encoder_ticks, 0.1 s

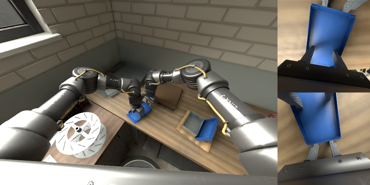R joints 88 -2 -126 65 -55 16 27, 568 -54 780, -4 3 -100, 70 71 0, 36. L joints 79 5 -107 88 -67 -13 127, 484 31 774, 6 -6 -100, -71 -71 0, 59. Torso joints 728. Base. Head 3 49. Camera 124 4 1422, 66 3 -75, 5 -100 0
3051,2021,609,2787,1427,2225,2351,36,2952,2108,825,3051,1282,1902,3495,59,728,0,0,2048,2081,2602

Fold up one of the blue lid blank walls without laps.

3042,2011,610,2788,1428,2211,2364,36,2936,2107,817,3036,1303,1884,3484,60,727,0,0,2048,2081,2602
